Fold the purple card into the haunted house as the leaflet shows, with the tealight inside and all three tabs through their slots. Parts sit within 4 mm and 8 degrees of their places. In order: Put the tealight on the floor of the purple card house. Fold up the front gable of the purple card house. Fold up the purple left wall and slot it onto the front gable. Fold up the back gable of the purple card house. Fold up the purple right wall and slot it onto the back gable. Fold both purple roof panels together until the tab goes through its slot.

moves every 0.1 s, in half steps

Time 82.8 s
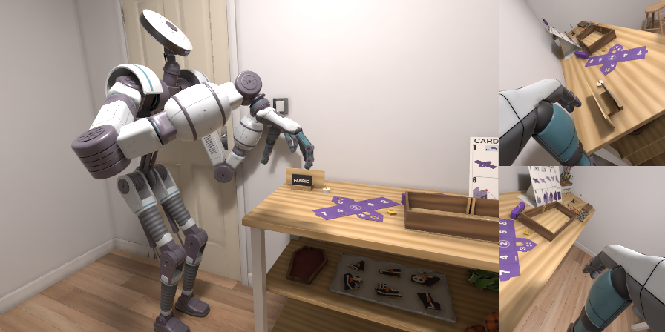C514 R525547468501600500589500455119t521486652i530630654m506630655e398529440 L536568624499600500410499544119t521514652i530370654m506370654e457605665

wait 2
R500500503502500499500
R500502507506500498500
R500506510509502498500
R501508514512502496500
R502508519516502495500
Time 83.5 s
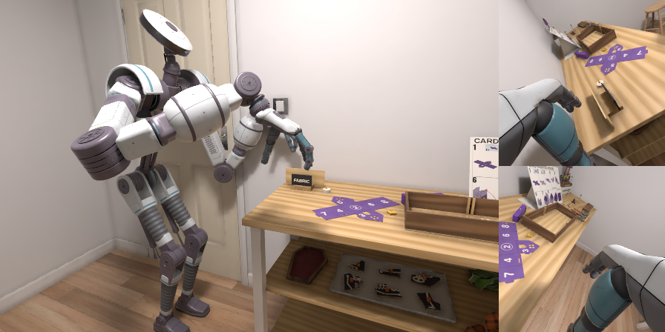C514 R525547470502600505589500455119t521486652i530630654m506630655e397530440 L536568624499600500410499544119t521514652i530370654m506370654e457605665

R501508524521502494500
R500508527524504492500
R500510533528504491500
R501508534531506492500
R499504536536506491500
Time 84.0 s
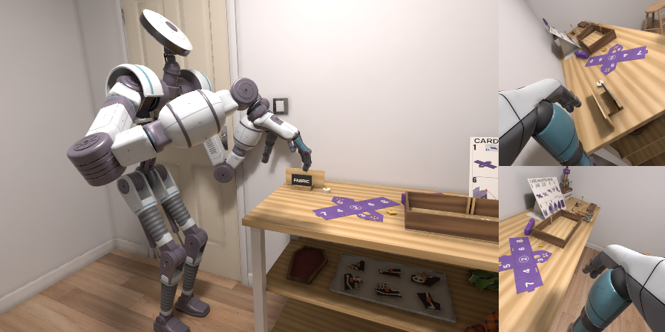C514 R525549478509596526588505453119t521486652i530630654m506630655e393535441 L536568624499600500410499544119t521514652i530370654m506370654e457605665

R499502538538508491500e472518503
R497498540544510492500e470518503
R496492541548512491500e469520506
R494488542551512492500
R494480539553514490500
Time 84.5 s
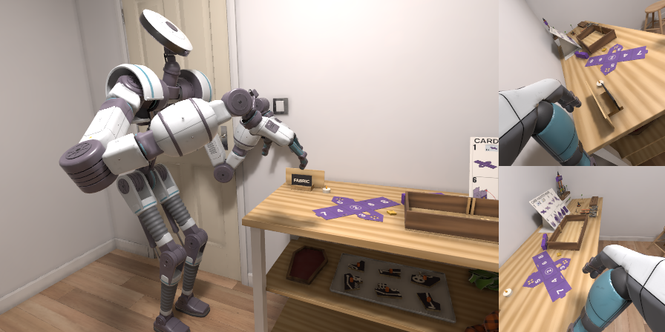C514 R525547490520578559584517449119t521486652i530630654m506630655e386540442 L536568624499600500410500544119t521514652i530370654m506370654e457605665

R494476535557516492500
R492470529561516492500e456524508
R488464521565518494500e453520508
R488458514566520495500e452520509
R486450505569520496500e452522513
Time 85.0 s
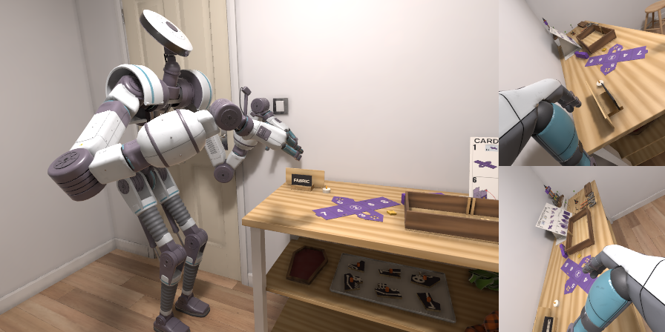C514 R524539497533543584579536451119t521486652i530630654m506630655e376546445 L536568624499600500410499544119t521514652i530370654m506370654e458606665

R486448495572522496500e451522514
R485446484574522499500e448520514
R483446470577522500500e446516515
R482444459578524501500e444514515
R478448447581524502500e444514515
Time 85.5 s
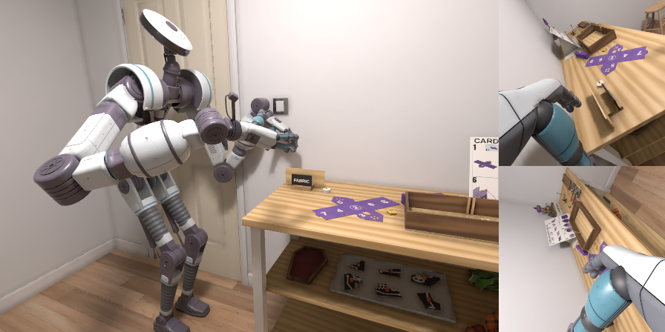C514 R521523494550486586572561468119t521486652i530630654m506630655e363550448 L536568624500600500410500544119t521514652i530370654m506370654e457605665

R476450435581524502500e444514515
R474456425581524502500e443510518
R471460414583524500500e443506518
R467472407584524502500
R464482399584524502500
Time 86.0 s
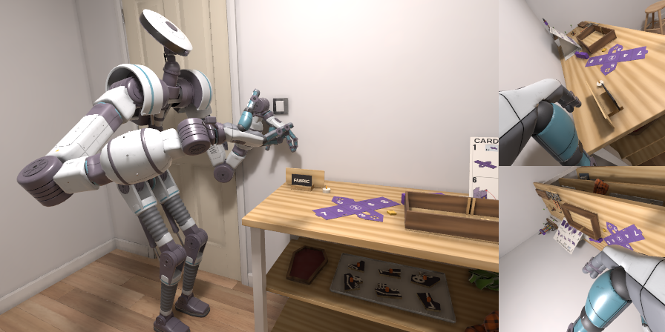C514 R514509471566436539568573507119t521486652i530630654m506630655e348551451 L536568624499600500410499544119t521514652i530370654m506370654e457605665

R462488396583524500500
R459500393583524500500
R454510392582524499500
R451518394580524500500
R447528397579526498500
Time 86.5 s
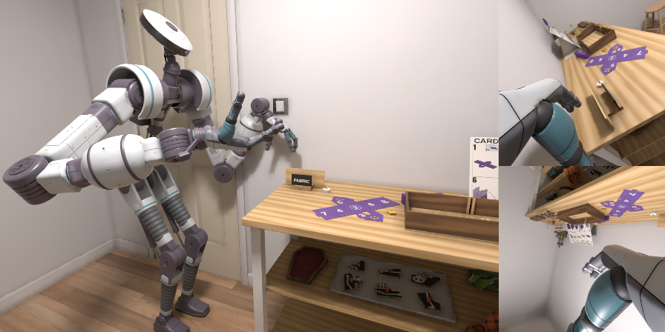C514 R504508444568429481572559538119t521486652i530630654m506630655e335550456 L536568624499600500410500544119t521514652i530370654m506370654e457605665

R445534401578526497500
R443546408576526498500
R441550414573526498500
R440552423570526497500
R438558431566528495500
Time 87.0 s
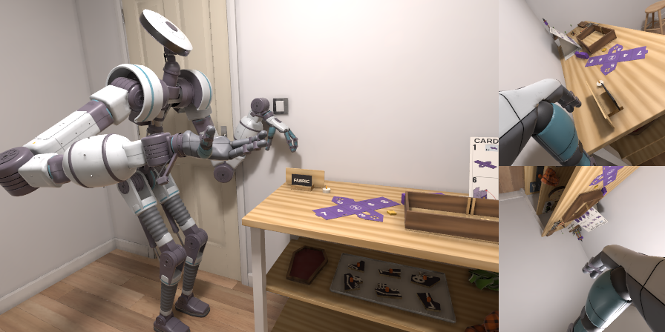C514 R489519418557458429582527550119t521486652i530630654m506630655e324544458 L536568624499600500410500544119t521514652i530370654m506370654e457605665

R437558440564528495500
R438562447562528496500e467482510
R438560454559528496500e471472504
R438560464555528496500e471472504
R440558473552528496500e474476505
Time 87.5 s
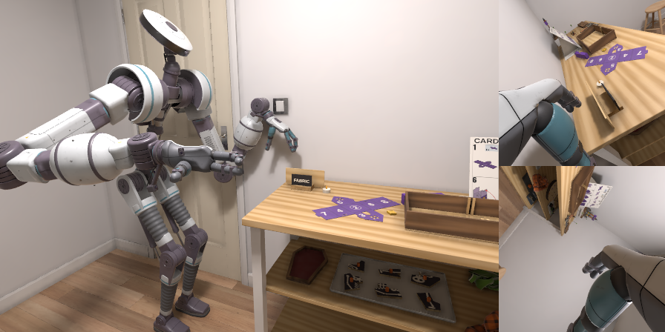C514 R470538402534506406594496534119t521486652i530630654m506630655e315539460 L536568624500600500410500544119t521514652i530370654m506370654e457605665

R443556480548526497500e478476504
R445552484545526496500e482476503
R449548488540526497500e484478502
R451546492539526498500e487478500
R455542496534524499500e487478500
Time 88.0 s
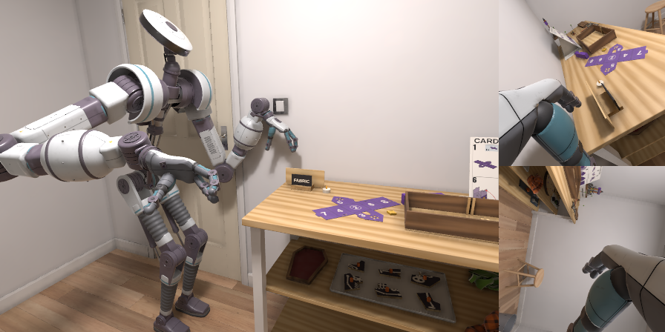C514 R457551399516538409598485511119t521486652i530630654m506630655e310534462 L536568624499600500410499544119t521514652i530370654m506370654e457605665

R457536500532522499500e487478500
R462534503527520500500e490484500
R466530505524518499500e490484500
R471522504520516500500e492484499
R474520505518514501500e492484499
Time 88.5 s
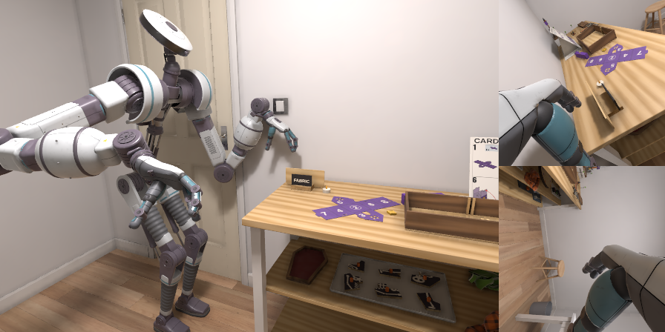C514 R446561400501560420598484489119t521486652i530630654m506630655e307530462 L536568624500600500410500544119t521514652i530370654m506370654e457605665

R478518504516512501500e494488499
R484512505512510499500e493490500
R486512505508508501500
R491508502506504501500
R497502500503502500500
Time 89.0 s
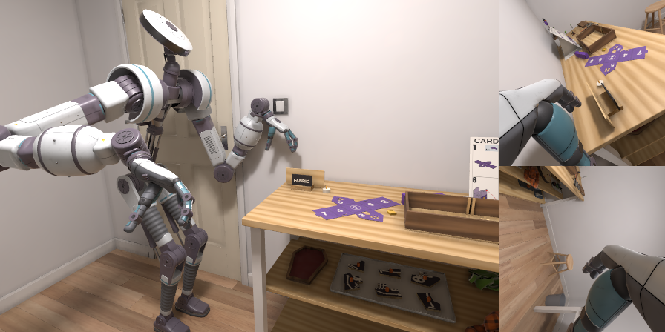C514 R441565401495568427597485480119t521486652i530630654m506630655e306528462 L536568624499600500410499544119t521514652i530370654m506370654e457605665

hold
hold
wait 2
B500499501
B500498502
B500496504
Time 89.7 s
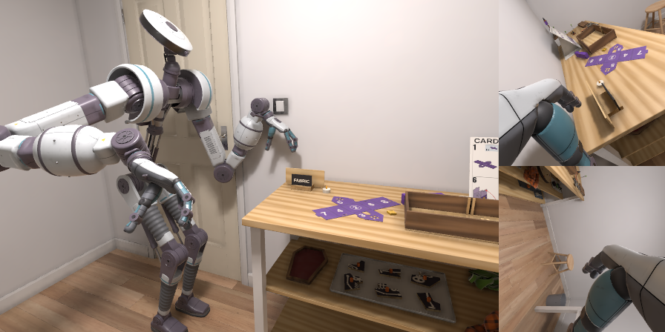C514 R442565401495568427597485480119t521486652i530630654m506630655e306528462 L536568624499600500410499544119t521514652i530370654m506370654e457605665

B500495505
B499493506
B499492507
B499491508
B500490510
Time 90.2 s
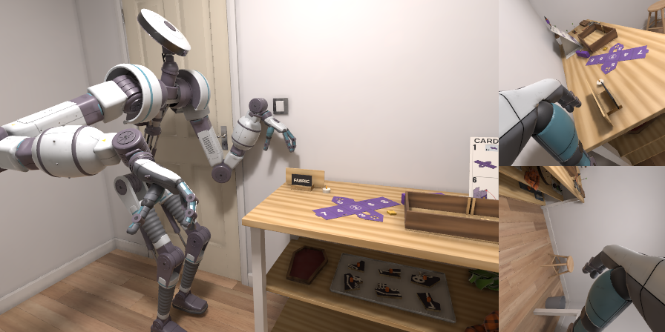C514 R444565400496568427597485481119t521486652i530630654m506630655e307528457 L534568625499600500409499543119t521514652i530370654m506370654e454605663

B500488511
B499486513
B499485514
B499484515
B499483515
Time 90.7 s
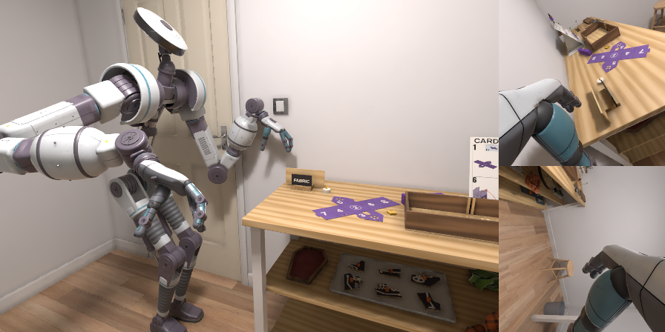C514 R450565396500568427598485486119t521486652i530630654m506630655e311528447 L529568625500600500408500538119t521514652i530370654m506370654e448605660

R500500500 B499482517
B499481518
B499479520
B499478521
B499476522
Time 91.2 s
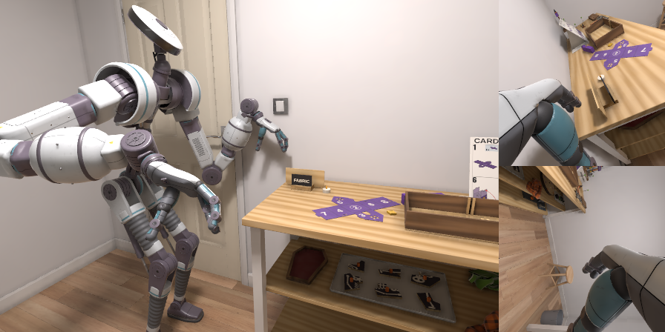C514 R459565392504568427599485492119t521486652i530630654m506630655e317528434 L523568626499600500405500532119t521514652i530370654m506370654e440605655

B499475522
B499474524
B499474525
B499473526
B498471527
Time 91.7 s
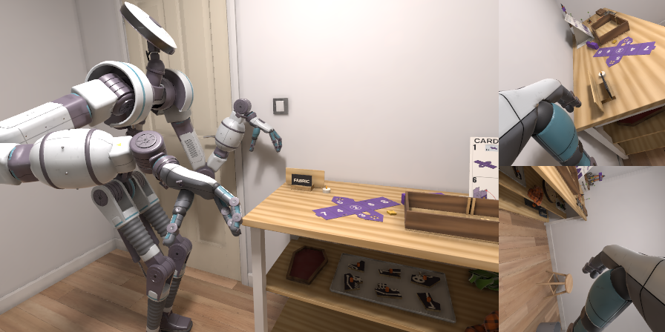C514 R471565387510568428599486501119t521486652i530630654m506630655e325528417 L515568625500600500403500524119t521514652i530370654m506370654e430605648

B498470528
B499469529
B499468530
B499467531
B499466531
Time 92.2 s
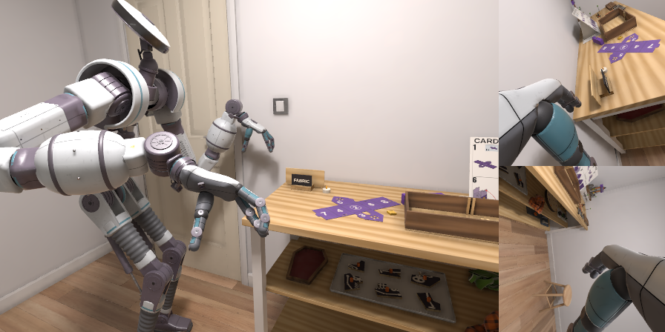C514 R485565383518568429598486511119t521486652i530630654m506630655e338528398 L505568625500600500401500514119t521514652i530370654m506370654e418605638

B499465532
B498464533
B498463534
B499463535
B499462536
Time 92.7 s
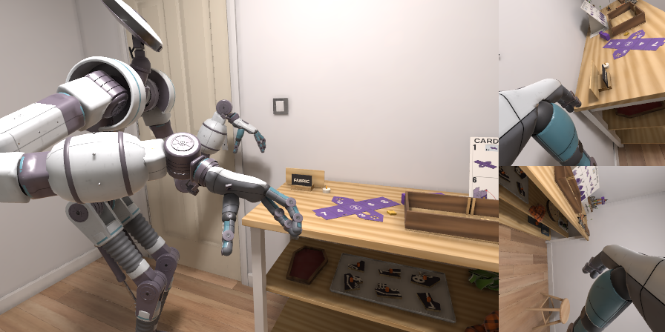C514 R502565380526568431596485522119t521486652i530630654m506630655e354528378 L494568622500600500400500502119t521514652i530370654m506370654e406605625

B499461536
B498460537
B499460537
B499459538
B499459538
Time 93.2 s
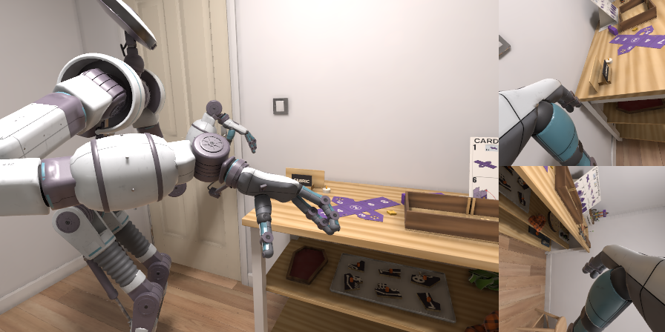C514 R520565379534568435593485533119t521486652i530630654m506630655e375528358 L483568618500600500400500491119t521514652i530370654m506370654e394605610

B498458539
B498458540
B499457540
B499457540
B499456541
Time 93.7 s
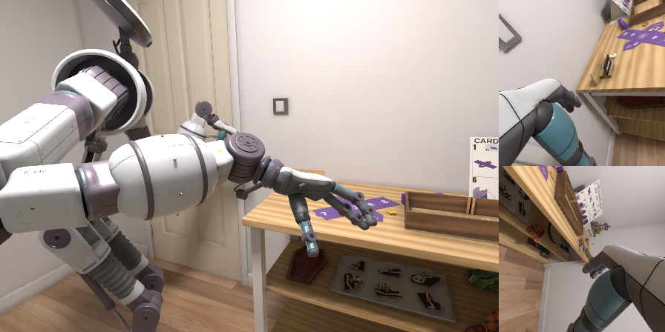C514 R540565380542568440588485546119t521486652i530630654m506630655e400528339 L471568612500600500403500477119t521514652i530370654m506370654e384605592

B498456541
B499456542
B499455541
B499455542
B498455542
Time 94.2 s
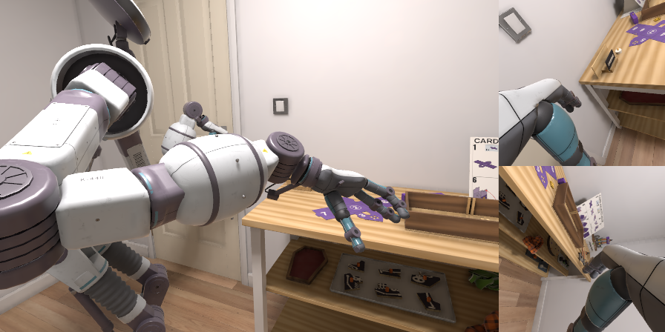C514 R564565385551568448579486559119t521486652i530630654m506630655e428528324 L459568604500600500407500462119t521514652i530370654m506370654e376605571

B498455542
B499455542
B499455542
B499455542
B498454542
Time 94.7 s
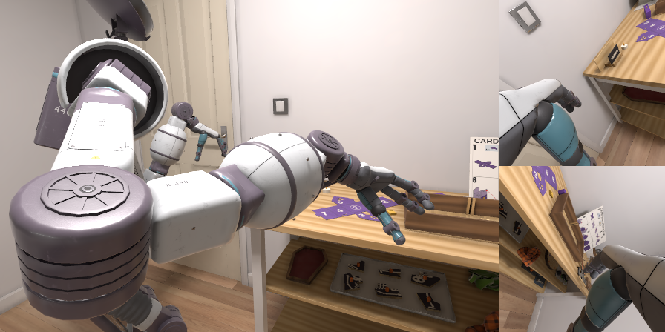C514 R584565393558568456570486570119t521486652i530630654m506630655e459528313 L448568594500600500414500449119t521514652i530370654m506370654e372605550

B499454542
B499455542
B499456542
B498456542
B498455542
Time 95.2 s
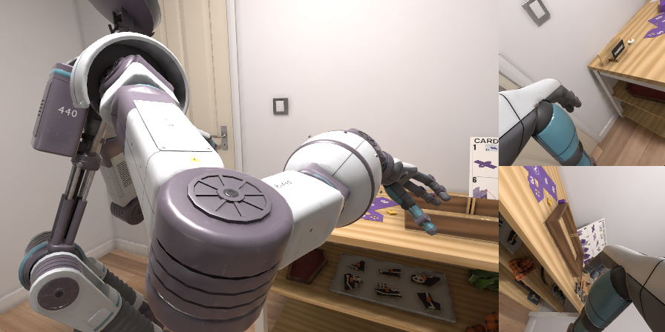C514 R603565404564568465559486580119t521486652i530630654m506630655e492528306 L439568583500600500422500437119t521514652i530370654m506370654e370605528

B499455541
B499456541
B499457540
B498457540
B498457539
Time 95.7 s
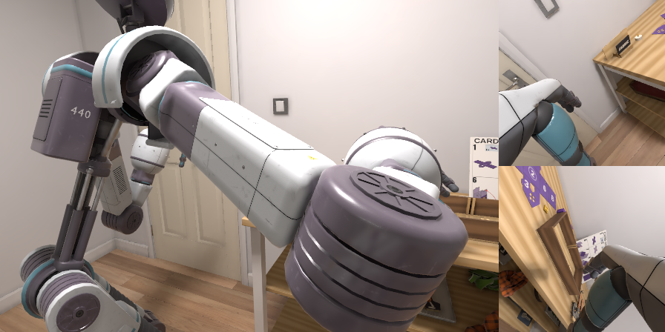C514 R620565417569568474547486587119t521486652i530630654m506630655e524528304 L433568571500600500432500427119t521514652i530370654m506370654e372605507

B499458539
B499459539
B499459539
B498459538
B499460537
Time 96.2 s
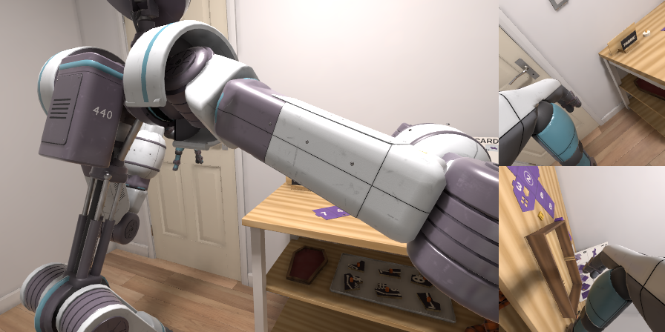C514 R634565432571568484535486593119t521486652i530630654m506630655e554528307 L428568559500600499443500418119t521514652i530370654m506370654e376605487

B499461536
B499462536
B498462535
B498463534
B499464533
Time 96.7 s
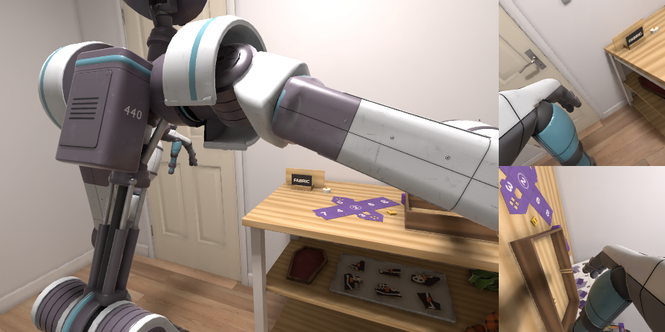C514 R644565445573568492524486596119t521486652i530630654m506630655e581528312 L425568548500600499452500412119t521514652i530370654m506370654e382605469

B499465533
B499466532
B498467531
B499468530
B499468530
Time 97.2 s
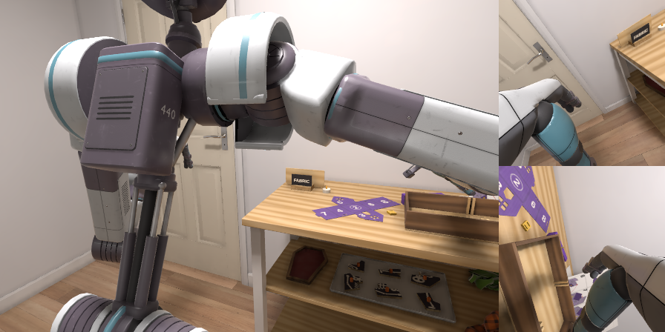C514 R653565460573568500513486598119t521486652i530630654m506630655e605528321 L423568537500600499462500407119t521514652i530370654m506370654e390605454

B499469529
B498470527
B499472526
B499473525
B499474525
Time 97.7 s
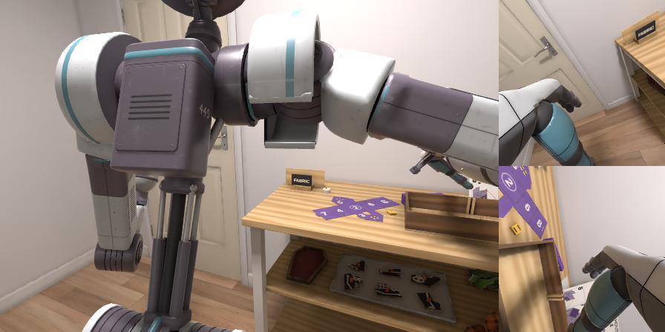C514 R659565473573568507504485599119t521486652i530630654m506630655e624528330 L423568528500600500472500404119t521514652i530370654m506370654e397605442

B498475523
B499476522
B499478521
B499479520
B499480519
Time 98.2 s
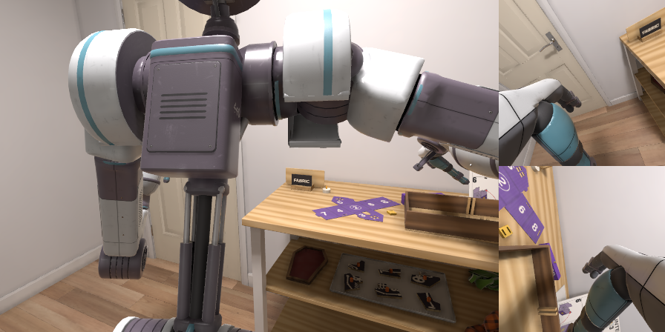C514 R663565485572568513495486599119t521486652i530630654m506630655e639528338 L423568519500600500480500402119t521514652i530370654m506370654e404605433

B499481517
B499482516
B499483515
B499485515
B499487513
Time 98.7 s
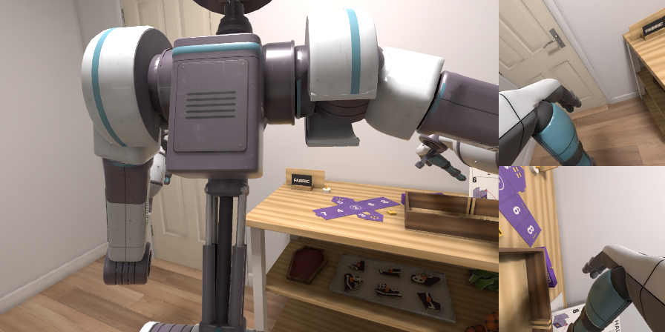C514 R666565493571568518490485598119t521486652i530630654m506630655e650528345 L424568514500600500485500401119t521514652i530370654m506370654e410605427

B499488512
B500489510
B500490509
B500491507
B499493507
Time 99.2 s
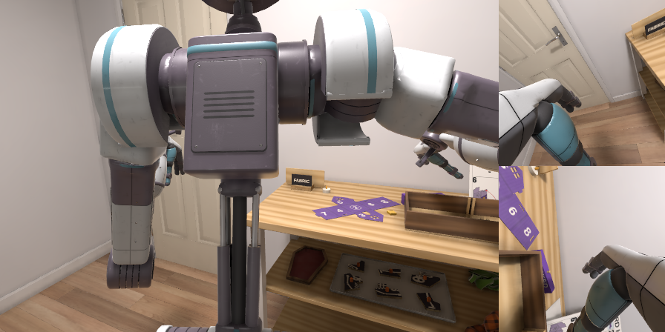C514 R667565498570568520486486598119t521486652i530630654m506630655e656528350 L425568511500600500489500401119t521514652i530370654m506370654e414605423

B499494506
B499496504
B500497502
hold
hold
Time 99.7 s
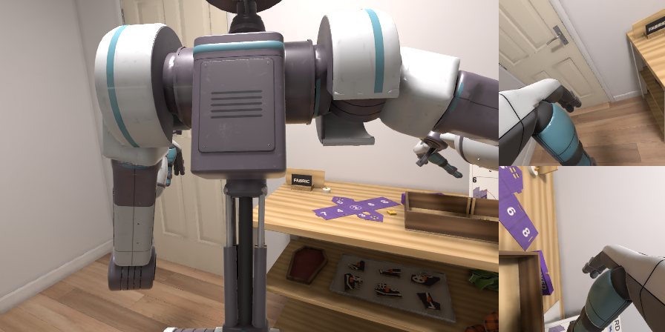C514 R667565500570568521485485598119t521486652i530630654m506630655e658528352 L425568509500600500490500400119t521514652i530370654m506370654e415605421

hold
hold
hold
hold
R499500498 L504500502
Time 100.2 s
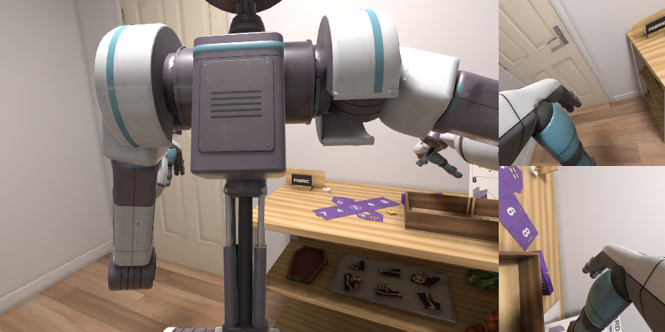C514 R667565500570568521485485598119t521486652i530630654m506630655e658528352 L425568509500600499490499400119t521514652i530370654m506370654e415605422

R491500494499508506500t500503501i500497501m500496500 L526504511500504500500t500497501i500503501m500504500e472492499
R480502490498516514500t500507501i500493501m500493500 L551508522500510500500t500493501i500507501m500507500e442484499
R471502484496522521500t500510501i500490501m500490500 L576514531500516500500t500490501i500510501m500510500e418472507
R464502482495526524500t500511500i500489500m500489500 L593516537502518499500t500489500i500511500m500511500e413464521
R462502479495530526500t500510500i500490500m500489500 L603520540500520497500t500490500i500510500m500511500e439468536
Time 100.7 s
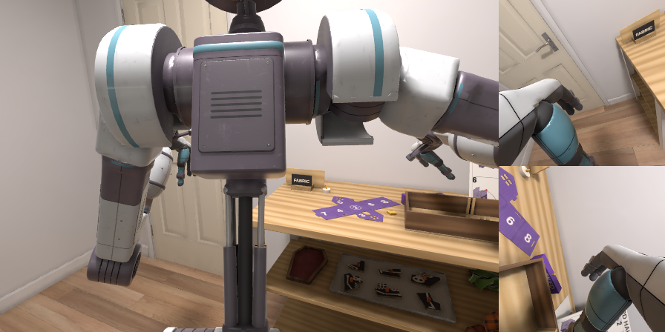C514 R663566497565575512497486599106t522495653i530620655m506622654e659528355 L436570514499600499483499401106t522505653i530380655m506378654e401600424

R462502479495530526500t500510500i500490500m500489500 L606520541500520497500t500490500i500510500m500511500e491484544
R463502478493530528500t500511500i500490500m500489500 L607520542500520497500t500489500i500510500m500511500
R464500479493530528500t500512500i500489500m500489500 L608516541500520497500t500489500i500510500m500511500
R465498476493530528500t500512500i500489500m500489500 L608512541502520499500t500493500i500502500m500502500
R463498478495530526500t500511500i500489500m500489500 L607508542502522499500t500501500m500501500
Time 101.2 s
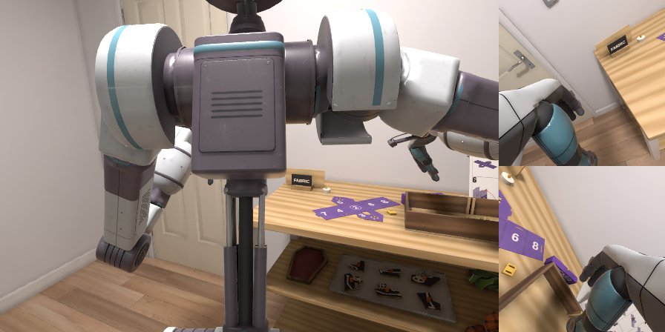C514 R651567490544590493528494596070t522513653i530602655m506603654e661526362 L465574525499600499465498406072t522488653i530396655m506396654e406598437

R463498478495530526500t500510500i500489500m500488500 L607504542502522496500t500499500i500501500m500502500
R463498478495530526500t500509500i500489500m500488500 L607500542502520496500t500495500i500504500m500503500
R465500476493530528500t500509500i500493500m500489500 L608500541500520497500t500484499i500510499m500505499
R465498476493530528500t500509500i500494500m500495500e504494519 L610498543502520499500t500499500i500501500m500501500
R465500476493530528500t500498500i500498500m500499500e504498515 L607500542502520499500i500499500e570486553
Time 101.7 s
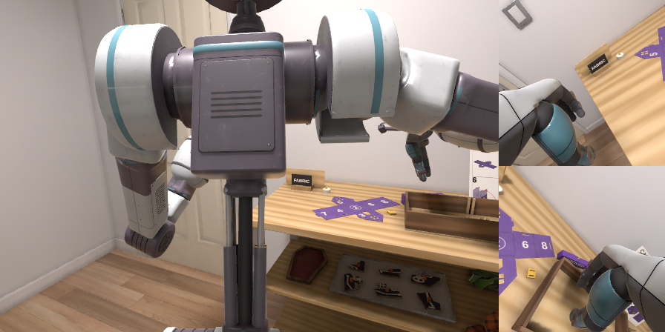C514 R642567484521596481550506586042t522526653i530589655m506587655e662526367 L488575534499600499451499413061t522480653i530400654m506398654e420595452

R465500476495530526500t500504499i500493499m500497499 L607500542502520499500i500497500e549476558
R464500475495532526500t499500500i500498500m500499500 L608500541502520499500t500503500e531466564
R464500475495532526500t500501500 L607496542502520499500e515454574
R464506475493530528500t500508499i500495499m500498500 L608498541500522497500e521452572
R465514474494528529500t500501500i500501500m499500500e492518493 L607500542500522497500e521448572
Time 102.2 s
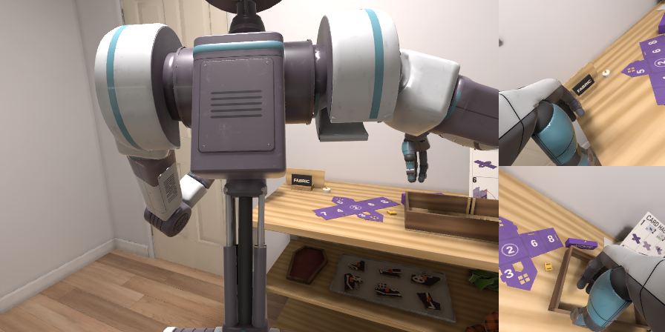C514 R630567477490596475569525568035t521529653i530584655m506585654e661530368 L517575545499600499435498424068t521486653i530398654m506398654e429586469

R469518476495528526500t500502500i500499500m500499500e498502487 L610498543502520496500e524444572
R470522477495526524500i500503500m500501500e495504484 L608498541502520496500e516430578
R477520482496520518500i500502500e495506486 L608498541500520497500e514420579
R483514488497514512500e496502488 L605500543500520497500e538430567
Re501496494 L604502542500520497500
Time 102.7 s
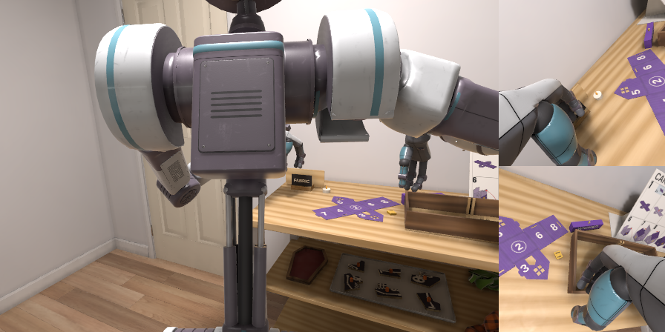C514 R622572473468592476575540553034t521531653i530585654m506585654e660532365 L544575556499600499423499436068t521486653i530398654m506398654e436568488

R498504497500502503500 L604504539500520497500
L596508535502518496500
R500500500 L584518532503516498500
L568534527502512499500
L561540524502510499500
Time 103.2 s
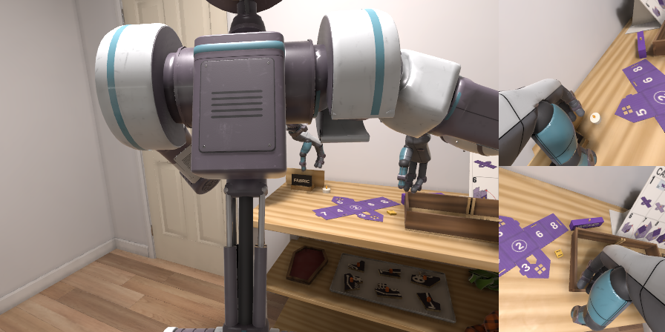C514 R622572472467591477575541552034t521531653i530585654m506585654e660531364 L564578564499600500415499447068t521486653i530398654m506398654e454561494

L554546522500510497500
L554546519502510499500
L553548520502510499500e532474513
L553548518502510499500e522458523
L547544520502510499500e521454524
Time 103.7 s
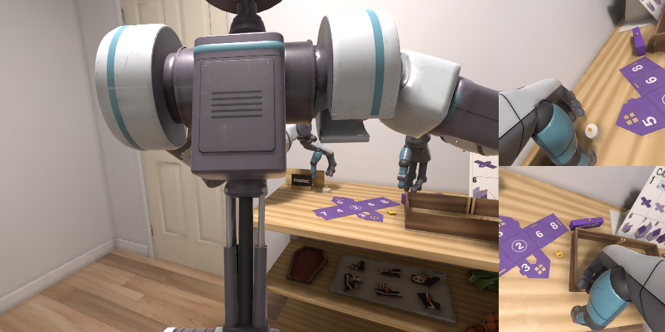C514 R622572472467591477575541552034t521531653i530585654m506585654e660532364 L579591569499600499411499455068t521486653i530398654m506398654e464555496

L545540516500508497500e529460518
L535532514500506497500e524470512
L524520509502504499500e516478508
L512508503
hold
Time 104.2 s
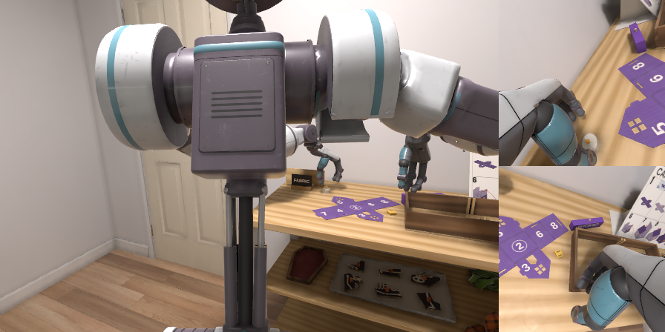C514 R622572472467591477575541552034t521531653i530585654m506585654e660532364 L586597572499600500408499460068t521486653i530398654m506398654e470548499

L500500500
hold
hold
L498510501t500497500i500503500m500503500e497498502
L495522504t500494500m500502500e494496505
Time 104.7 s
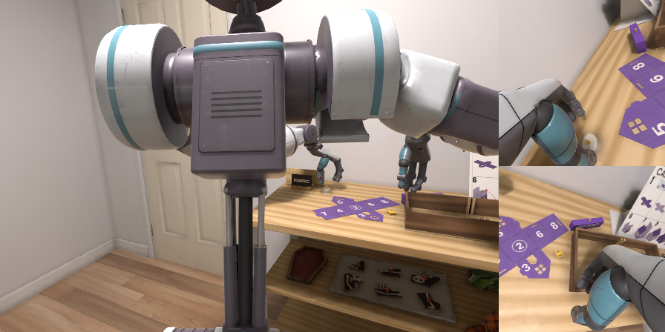C514 R622572472467591477575541552034t521531653i530585654m506585654e660532364 L587598572500600500408500460068t521486653i530398654m506398654e469548499

L494534505t500498500i500501500m500501500e492492506
L495534504t500497500i500503500m500503500e493488508
L498528501t500496500i500505500m500505500e493488508
L500520500e495492506
Lt500496500i500505500m500505500e498496504
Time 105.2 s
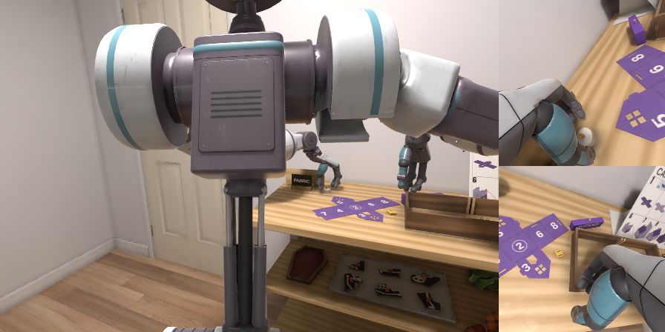C514 R622572472467591476575541552034t521531653i530585654m506585654e660532364 L586605573500600500408500460056t522480653i530404654m506404655e468546501

Lt500496500m500502500
Lt501486498i500509499m500505499
Lt500499500i500501500m500501500
hold
L500504500
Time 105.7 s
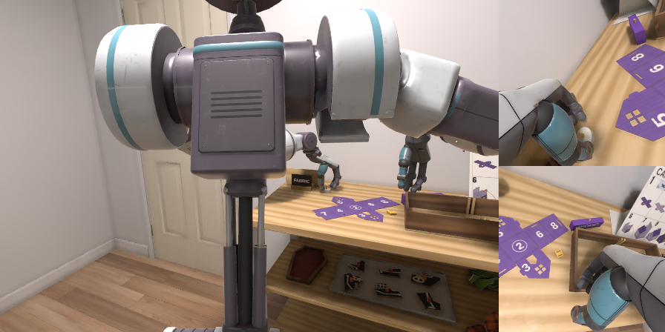C514 R622572472467591477575541552034t521531653i530585654m506585654e660532364 L586605573500600500408500460043t522472653i530410654m506408654e468545501

L500508500e498494504
L500510500e496490505
L498508501e496486508
L500510500e496490505
L500510500e499490506
